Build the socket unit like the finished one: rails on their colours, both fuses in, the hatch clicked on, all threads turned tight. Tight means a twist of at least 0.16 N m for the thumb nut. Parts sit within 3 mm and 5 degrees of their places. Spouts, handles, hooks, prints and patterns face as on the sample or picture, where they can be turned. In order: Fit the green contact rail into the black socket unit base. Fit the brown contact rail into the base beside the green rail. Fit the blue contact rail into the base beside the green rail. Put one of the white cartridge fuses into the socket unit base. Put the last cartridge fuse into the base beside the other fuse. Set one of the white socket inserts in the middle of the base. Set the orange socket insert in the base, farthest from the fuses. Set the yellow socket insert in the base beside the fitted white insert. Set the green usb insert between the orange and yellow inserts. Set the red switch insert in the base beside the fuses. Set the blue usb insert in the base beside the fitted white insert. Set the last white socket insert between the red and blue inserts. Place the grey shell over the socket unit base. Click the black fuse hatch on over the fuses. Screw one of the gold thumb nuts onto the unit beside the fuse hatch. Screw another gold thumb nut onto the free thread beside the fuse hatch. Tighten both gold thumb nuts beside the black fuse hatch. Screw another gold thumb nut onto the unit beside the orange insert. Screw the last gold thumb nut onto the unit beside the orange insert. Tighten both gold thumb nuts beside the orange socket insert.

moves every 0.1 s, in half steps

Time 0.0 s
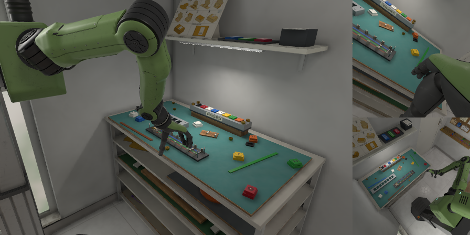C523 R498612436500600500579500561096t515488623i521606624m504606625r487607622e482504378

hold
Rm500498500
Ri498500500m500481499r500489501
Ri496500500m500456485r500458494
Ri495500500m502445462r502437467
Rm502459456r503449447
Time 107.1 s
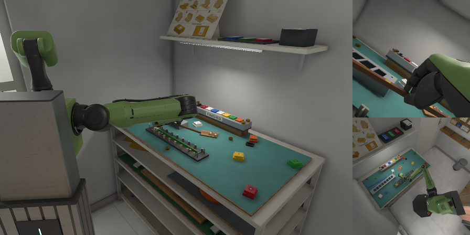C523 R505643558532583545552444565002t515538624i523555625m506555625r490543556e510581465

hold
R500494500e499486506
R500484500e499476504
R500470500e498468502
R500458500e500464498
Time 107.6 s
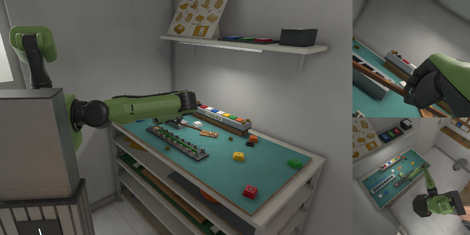C523 R505639558532583545552445565002t515538625i523555625m506555625r490543556e510577465

R500450500e504472487
R500442500e507496472
R500444500e504488479
R500448500e501470492
R498452500e500454502
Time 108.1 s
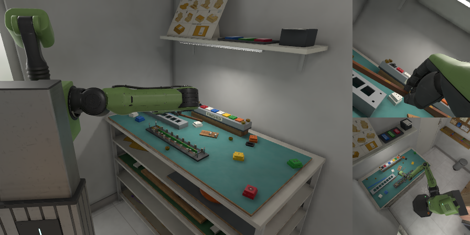C523 R505625558533583546552444565002t515538625i523555625m506555625r490543556e511571461

R498456500e499446506
R500454500e500454502
R500454500e500454502
R500454498e500454502
R500454500e500454502
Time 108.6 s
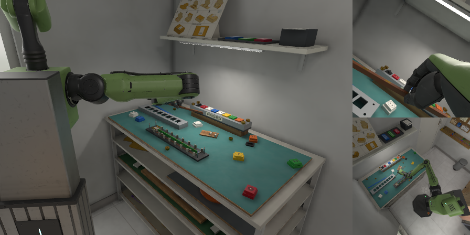C523 R505614558533583546552444565002t515538625i523555625m506555625r490543556e511557461

R500452500e500458500
R500454500e498450502
R500456498e499448504
R500460500e497432515
R498468500e491414530
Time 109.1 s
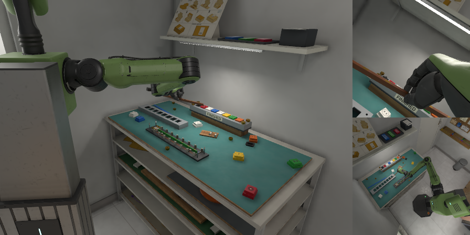C523 R505601558532583545552444565002t515538625i523555625m506555625r490543556e510543463

R498480500e494444523
Re499486506
hold
hold
hold
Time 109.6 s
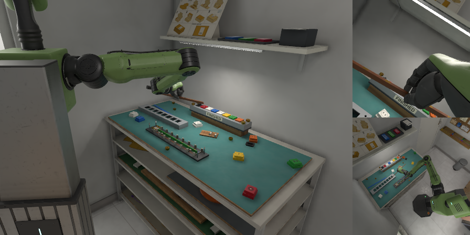C523 R505599558532583545552445565002t515538625i523555625m506555625r490543556e509535466

hold
R495516485496504501500e504522487
R494536467493506505500e507548472
R492558455489506508500e507564460
R490572447486504511500e505552471
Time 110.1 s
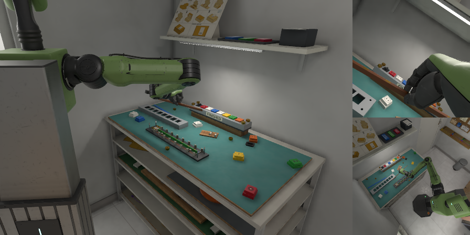C523 R503609551530587539557451566002t515538625i523555625m506555625r490543556e511544461

R488582445484504511500e501542471
R488584445484502513500e499552464
R490588445484502515500e497572448
R492588447485504517500
R491588449489506518500
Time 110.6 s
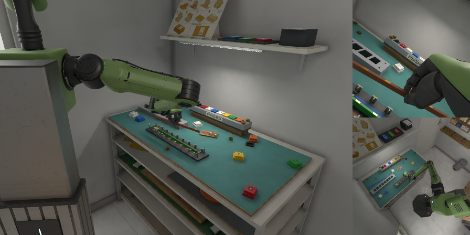C523 R500633535518595525565469570002t515538625i523555625m506555625r490543556e510561449

R492584455491508520500
R494568469497508519500
R496550480499506514500
R496526491499504508500
R497508496
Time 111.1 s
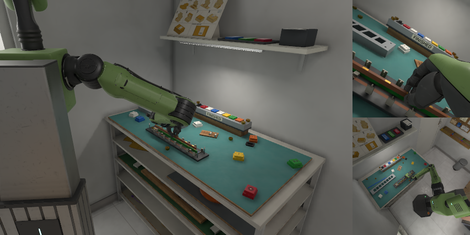C523 R498646529507597522572480567002t515538625i523555625m506555625r490543556e505575439

hold
hold
R505502503500502498500
R507506505500504498500
R505512505498504498500
R503514506498504498500
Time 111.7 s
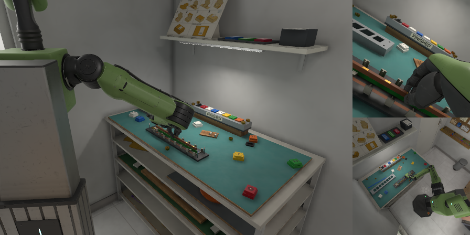C523 R500648530509597521573480565002t515538625i523555625m506555625r490543556e502580438

R500510502
R498506498
R495502495498500500500
R493502493
R493500493
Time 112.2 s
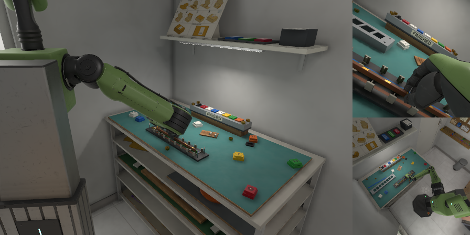C523 R499650529509598519574481565002t515538625i523555625m506555625r490543556e501583437

R493502495
R496506499500500502500
R498510500
R500510500
R502508500
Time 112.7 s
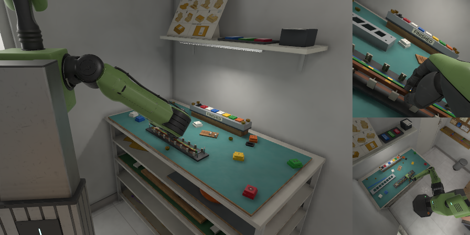C523 R498652529508598519574482565002t515539624i523556625m507556625r490543556e500585437

R502506500
R502504500500500500500
hold
hold
R498500502
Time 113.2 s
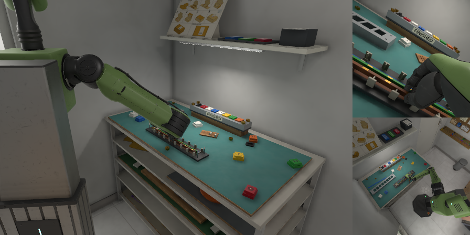C523 R499653529507598519574482565002t515539625i523556625m507555625r490543556e499586437

R499500504
R498500502t502508497i500496499m499495498
R498500500
R498500498
R497500496
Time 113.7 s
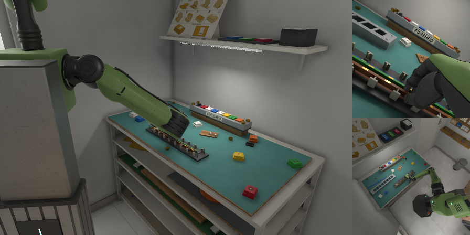C523 R499653529507598519574482565002t515539624i524556626m506555625r490543556e499587437

R499500496
R502500498
R500500498500498500500
R500500500
R500502500500502500500
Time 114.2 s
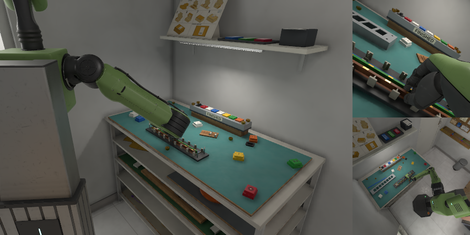C523 R499653529507598519573482566002t515539624i524556626m506555625r490543556e499586436

R498502500500504500500
R498500500
R500500500500498500500
hold
hold
hold
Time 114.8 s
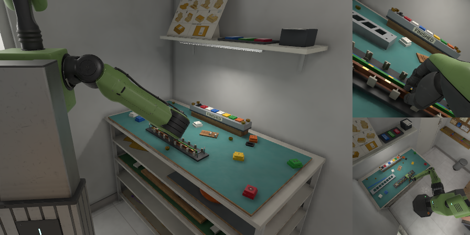C523 R499653529507598519574482565002t515539624i524556626m506555625r490543556e499586436

R500498500i498495498
R498494500
R498490500
R500488500502500500500
R500488500
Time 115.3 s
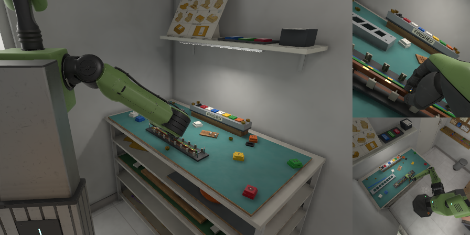C523 R499652529507598519574482565002t515538624i523555625m506555625r490543556e500584437

R500488502502500498500
R503490504
R505492505
hold
hold
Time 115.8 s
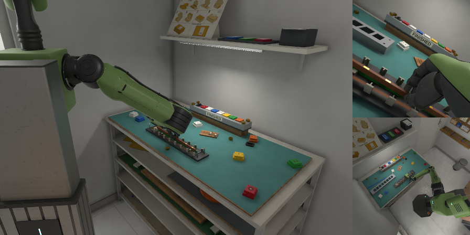C523 R500649530509598520574480565002t515538624i523555625m506555625r490543556e501582438

R500498500
hold
hold
R500500500500496500500
R502500502500494498500
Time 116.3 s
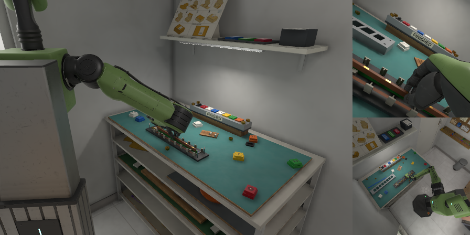C523 R500649530509598521572480566002t515538624i523555625m506555625r490543556e502582438

R500502500
R497504496t500508498
R493504495500500502500
R491502494
R493502493498500500500
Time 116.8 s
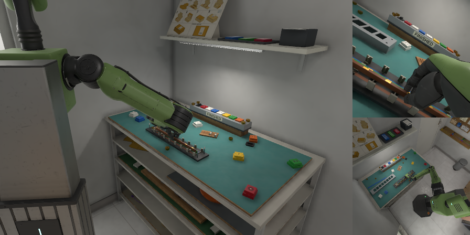C523 R499650529508598520572481567002t515538625i523555625m506555625r490543556e502581437

R495502495
R498506498
R498508500
R500510500500500502500
R500508500
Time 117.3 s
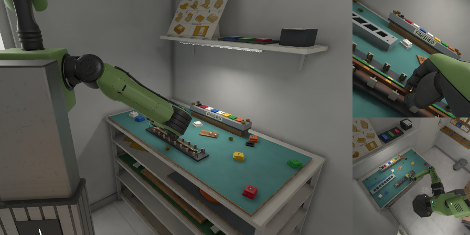C523 R499652529507598519572482567002t515538625i523556625m506555625r490543556e500583437

R500506500
R502504498
R502502500
hold
R498500502
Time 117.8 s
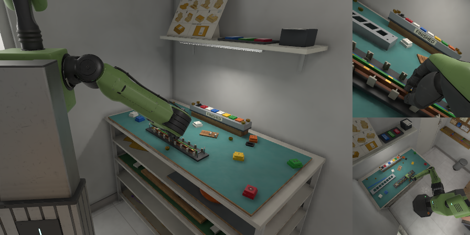C523 R499653529507598519572482567002t515538625i523555625m506555625r490543556e500584437

R499500504
R498500502
R496500501
R497500496
hold
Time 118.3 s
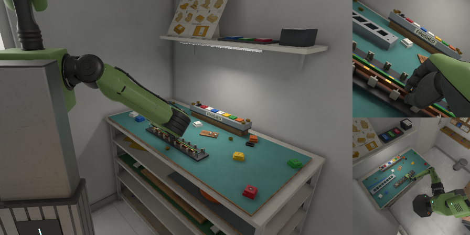C523 R499653529507598519572482567002t515538625i523556625m506555625r490543556e499585437

R499502496
R500502498
R500500498500498500500
R500500500
R498500500500502500500
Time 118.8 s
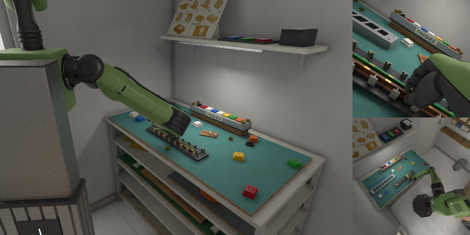C523 R499653529507598519572482568002t515538625i523556625m506555625r490543556e500584436

R498500500500504500500
hold
R500500500500498500500
hold
R500500500
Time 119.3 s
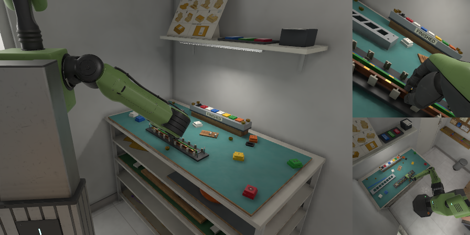C523 R499653529507598519572482567002t515538625i523556625m506555625r490543556e499585436

hold
hold
Rt500504499i500498499m500498499
Rt500501500i500501500m500500501
Rt500499500i500502500m500502500
Rt500497500i500503500m500503500
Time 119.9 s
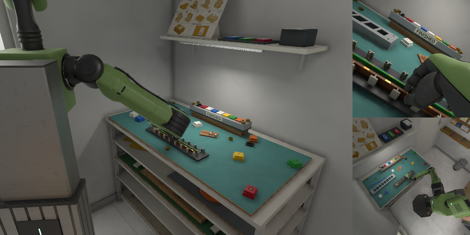C523 R499653529507598519572482567005t515537625i523557625m506556626r490543556e499585436

Rt500496500i500504500m500504500
Rt500496500m500504500
hold
Rm500504500
hold
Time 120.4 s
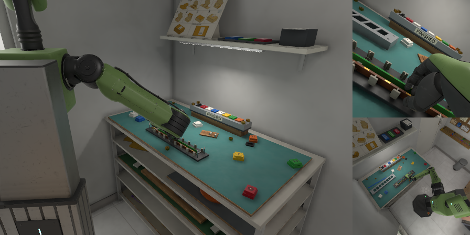C523 R499653529507598519572482567012t515533625i523561625m506559624r490543556e499585436

Rm500504501
hold
Rm500504502
hold
Rm500505502
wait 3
Rm500505502
Rm500506502
hold
R500494502
R500482502502500498500
R500478500m500505502
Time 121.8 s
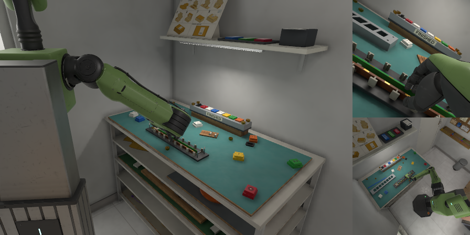C523 R499652529507598519572481567015t515533625i523561625m506565626r490543556e500583437

R500486500m500498500r500499503
Rm500496499r500497506
Rr500497507
Rm501498499r500499506
Rt500499500i500502501m501498499
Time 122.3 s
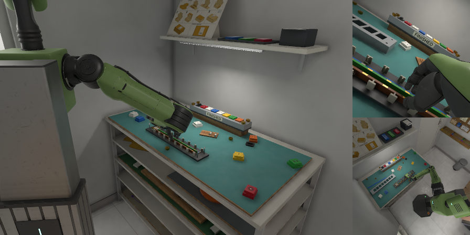C523 R499650529508598520572481567014t515533625i523561625m506562626r490540563e502581437

Rt500491501i500512502m500494496
Rt500475502i498527502m499482478r500500501
Rt500463500i496536499m499482461r500500501
Rt500465497i493532496m501489460r500500501
Rt501478496m501500473r500500501
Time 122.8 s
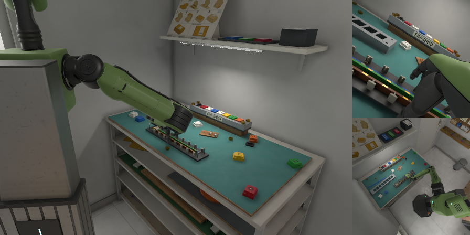C523 R499650529508598520572481567057t515498626i519598626m506541587r490541565e502581437

Ri496507497m501502487
Ri498502499
hold
hold
hold
R500496500500500500500i500497501
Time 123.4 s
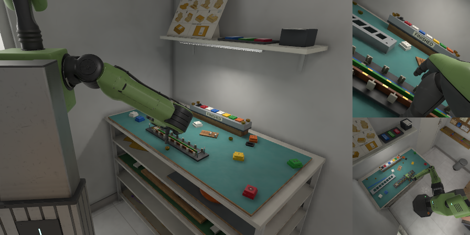C523 R499650529508598520572481567072t515488623i515606624m507543574r490541566e502581437

R500476498502500500500t500509501i500485502
R500460502506500497500t500511501i500483498
R502466522508502497500t500513501i500486496
R504484546508506499500t500510497i500488485
R510506563509516502500t500511491i501489485
